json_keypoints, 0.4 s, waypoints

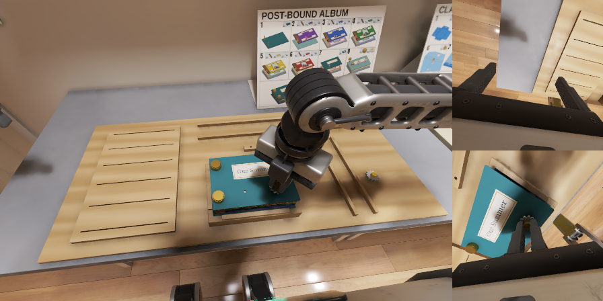R 294 -141 107, 1 0 -100, -72 -70 0, 11. L 434 435 215, 0 0 -100, -1 -100 0, 110. Base. Head -7 52. Camera 115 -9 464, 61 -8 -79, -12 -99 0
{"right": {"points": [293.8, -140.6, 226.8, 305.7, -129.8, 106.8, 283.2, -151.8, 106.8]}, "left": {"points": [434.3, 434.9, 334.9, 432.9, 369.6, 215.0, 434.7, 499.6, 214.7]}, "base": [0.0, 0.0, 0.000], "head": [-0.123, 0.905]}

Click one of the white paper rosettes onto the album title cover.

{"right": {"points": [296.3, -143.7, 217.3, 303.5, -137.4, 97.3, 290.1, -152.4, 97.4]}, "left": {"points": [433.3, 436.6, 334.9, 432.9, 369.6, 215.9, 434.7, 499.6, 213.8]}, "base": [0.1, 0.0, 0.000]}
